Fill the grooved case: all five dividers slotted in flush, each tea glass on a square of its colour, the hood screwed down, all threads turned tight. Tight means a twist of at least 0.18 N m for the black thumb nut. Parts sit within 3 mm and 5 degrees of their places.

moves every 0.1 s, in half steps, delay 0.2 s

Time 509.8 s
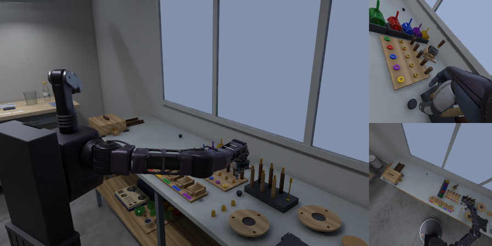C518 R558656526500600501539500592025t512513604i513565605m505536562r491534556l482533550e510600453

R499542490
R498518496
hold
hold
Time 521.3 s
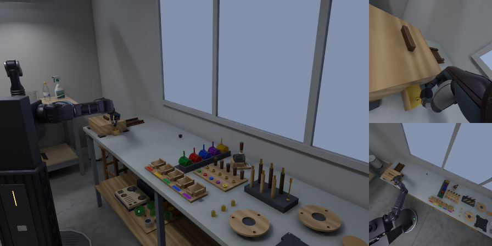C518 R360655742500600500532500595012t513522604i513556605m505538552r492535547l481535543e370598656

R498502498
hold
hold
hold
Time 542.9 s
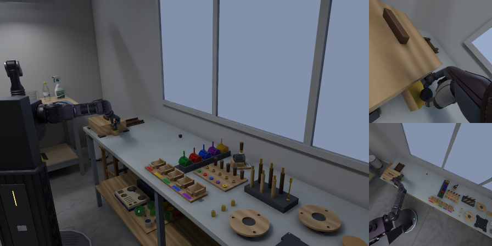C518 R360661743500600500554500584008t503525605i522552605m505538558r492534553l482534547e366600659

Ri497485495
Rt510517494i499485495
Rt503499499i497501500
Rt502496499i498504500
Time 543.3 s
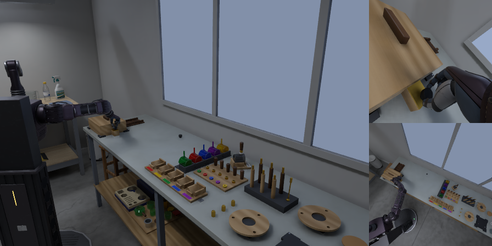C518 R360661742500600500554500584012t510522605i515555605m505538558r492534553l482534547e366600659

Rt501496500i499504500
Rt496497500i503503500
Rt489501500i509499500
Rt485505500i514495500
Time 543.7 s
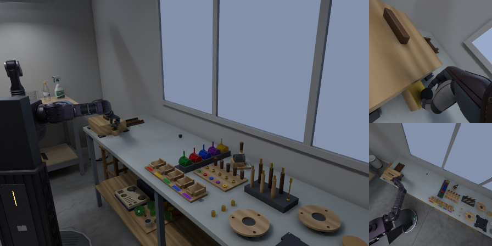C518 R360661742500600500554500584017t513519604i512559605m505538558r492534553l482534547e366600659

Rt486508500i512493500
Rt494509500i506492499
Rt505512500i498489498
Rt512515498i492485495
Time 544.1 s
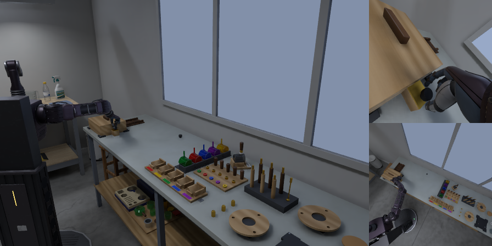C518 R360661742500600499554500584011t496523604i527555605m505538558r492534553l482534547e365600659

Rt515510499i493488496
hold
Rt513508499i494490496
Rt512509497i493489495
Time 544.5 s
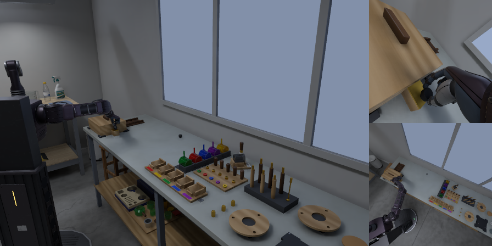C518 R360661742500600500554500584002t501529604i525549605m505538558r492534553l482534547e366600659

Rt513511496
Ri493488494
Rt513514495
Ri495486495
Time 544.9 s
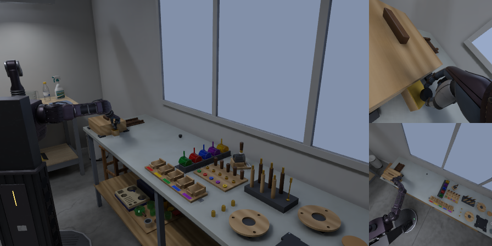C518 R360661743500600500554500584008t504525604i522552605m505538558r492534553l482534547e366600659

Rt510517494
Rt504500499i496501500
Rt503497500i498503500
Rt502495500i498505500
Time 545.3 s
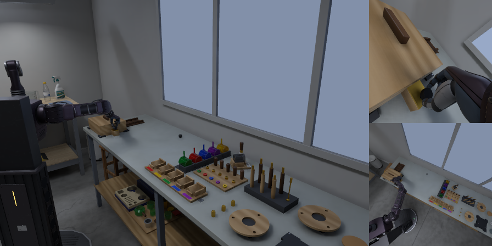C518 R360661742500600500554500584012t511522604i514556605m505538558r492534553l482534547e366600659

Rt499497500i501503500
Rt493499500i507501500
Rt486504500i512496500
Rt485507500i514493500
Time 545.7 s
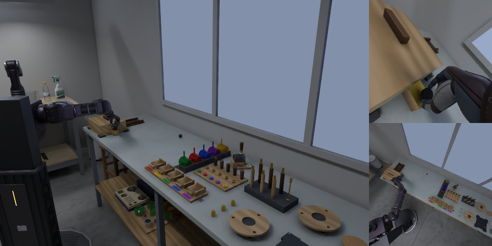C518 R360661742500600500554500584018t512518604i513560605m505538558r492534553l482534547e365600659

Rt490509499i509492499
Rt500511499i501490498
Rt509514499i493486496
Rt513515498i491485495
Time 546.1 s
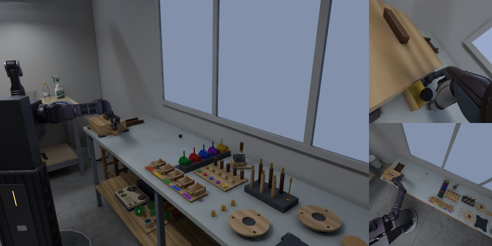C518 R360661742500600499554500584008t496525604i528553605m505538558r492534553l482534547e365600659

Rt514509499i493489496
Ri494490496
Rt514510498i494489495
Rt514511497i494489495
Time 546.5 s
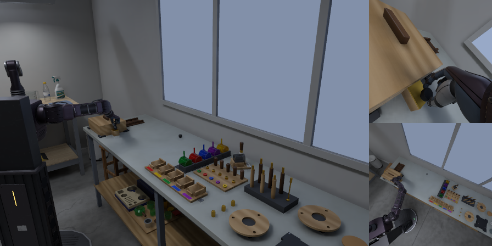C518 R360661742500600500554500584004t499527604i524550605m505538558r492534553l482534547e366600659

Rt514513496i494488494
Rt514514495i494487494
Ri495486495
Rt512516495i496485495
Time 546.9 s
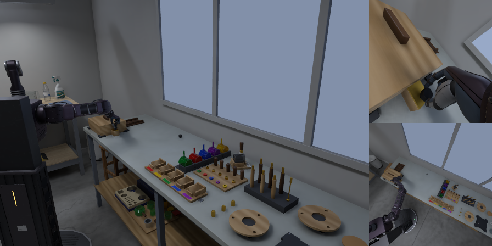C518 R360661742500600500554500584009t504524604i520553605m505538558r492534553l482534547e366600659

Ri498485495
Rt504499500i497502500
Rt502496499i498504499
Rt500496499i499504499
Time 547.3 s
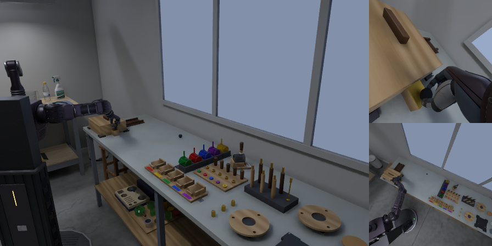C518 R360661742500600500554500584012t512522605i514556605m505538558r492534553l482534547e366600659

Rt495498500i504502500
Rt488501500i510499500
Rt484506500i514494500
Rt487508500i512493500
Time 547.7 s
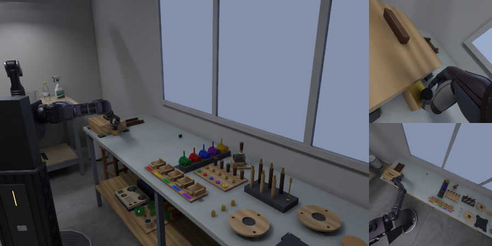C518 R360661742500600500554500584018t510518604i515560605m505538558r492534553l482534547e365600659

Rt496510500i504491500
Rt507513499i496488497
Rt513515498i492485495
Rt514509499i493489496
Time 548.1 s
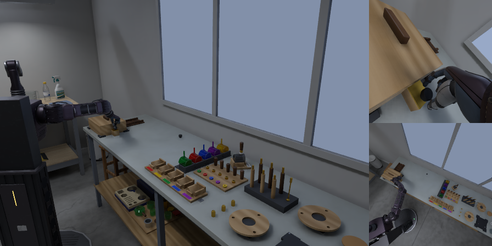C518 R360661742500600499554500584005t497526604i527551605m505538558r492534553l482534547e365600659

R498498498t513508499
Ri493490496
Rt512510497i493489495
Rt513511496
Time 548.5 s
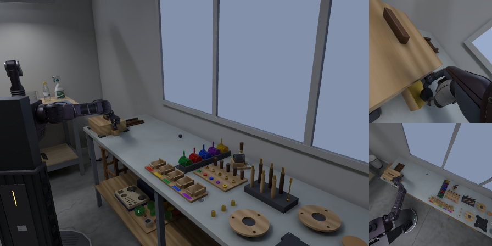C518 R360661742500600500554500584004t501527605i524550605m505538558r492534553l482534547e366600659

Rt513513495i494487494
Rt513515495
Ri496486494
Ri498485495
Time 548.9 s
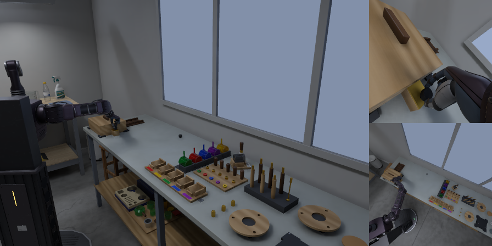C518 R360661742500600500554500584010t506523604i518554605m505538558r492534553l482534547e366600659

Rt504500499i497501500
Rt502497499i498503500
Rt501495499i499505499
Rt498497500i502503500
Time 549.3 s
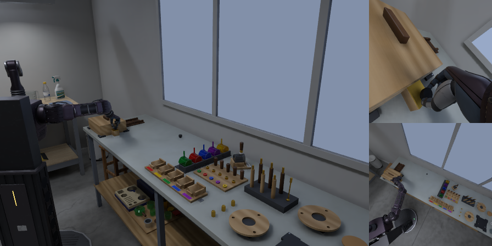C518 R360661742500600500554500584013t512522605i513556605m505538558r492534553l482534547e366600659

Rt491499500i508500500
Rt485504500i513496500
Rt485508500i513492500
Rt492509500i507492500
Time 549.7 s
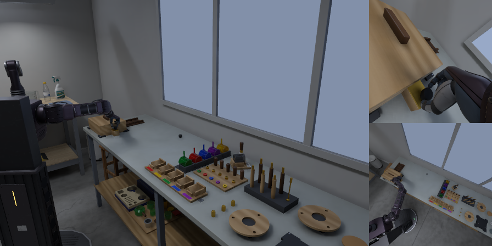C518 R360661742500600500554500584018t507518604i518560605m505538558r492534553l482534547e366600659

Rt502512500i499489499
Rt511515499i493486496
Rt513515498i492485495
Rt514509499i493489496
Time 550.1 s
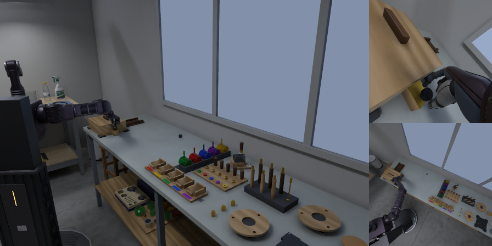C518 R360661742500600499554500584003t498528604i526550605m505538558r492534553l482534547e366600659

Ri493489495
Rt514509498
Rt514511496i494488494
Rt514513495i494488494
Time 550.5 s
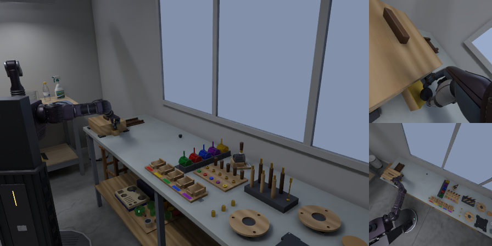C518 R360661742500600500554500584006t501526605i523551605m505538558r492534553l482534547e366600659

Ri493487494
Rt512515495
Rt511516495
Ri499484495
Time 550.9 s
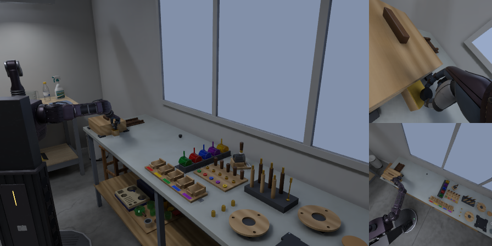C518 R360661742500600500554500584011t507523604i517555605m505538558r492534553l482534547e366600659

Rt503498499i498502500
Rt502496499i499505500
Rt499496500
Rt494498500i506502500
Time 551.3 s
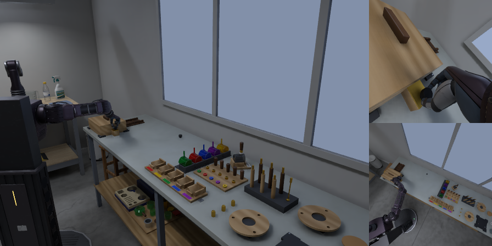C518 R360661742500600500554500584013t512521604i512556605m505538558r492534553l482534547e366600659

Rt487502500i511498500
Rt485507500i515493500
Rt489509500i510492500
Rt498510500i503490499
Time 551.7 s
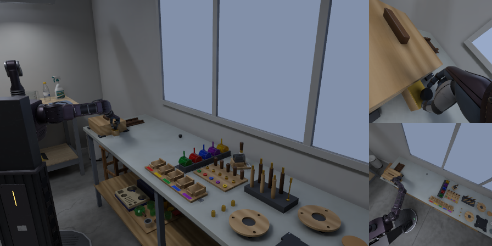C518 R360661742500600500554500584017t504519604i520559605m505538558r492534553l482534547e366600659

Rt508513499i495487497
Rt512515498i491485495
Rt514509499i493489496
hold
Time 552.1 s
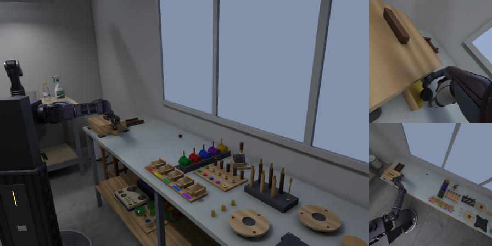C518 R360661742500600499554500584003t498528604i527549605m505538558r492534553l482534547e366600659

Rt514509498i494489495
Rt514511497i493489494
Rt513512496i492489494
Rt513514495
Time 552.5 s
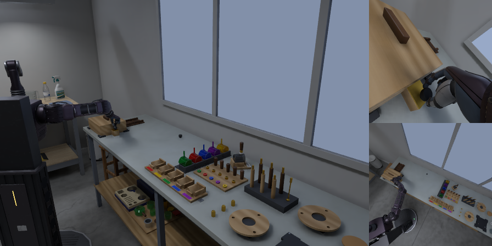C518 R360661742500600500554500584006t502526604i524551605m505538558r492534553l482534547e366600659

Rt513515495i495486495
R498498498i496485495
hold
Rt503499500i497501500
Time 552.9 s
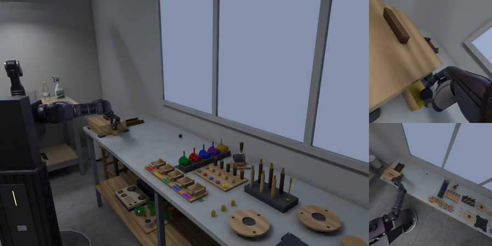C518 R360661742500600500554500584011t508522604i517555605m505538558r492534553l482534547e366600659

Rt501496499i499504500
Rt500496499i499505499
Rt496497499i503503499
Rt490500500i510499500
